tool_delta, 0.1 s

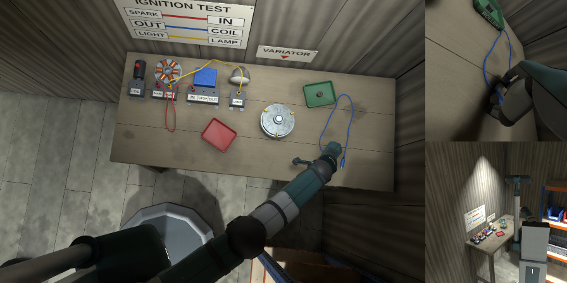R 414 1225 154, 22 96 -16, 58 0 82, 1, tips 18 37 105, 19 60 107, 7 45 63. Base. Camera 1222, -1 98 17, 100 1 0

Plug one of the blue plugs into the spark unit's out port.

R498501501492479479499t500504499i501496499m500500501 B500500500
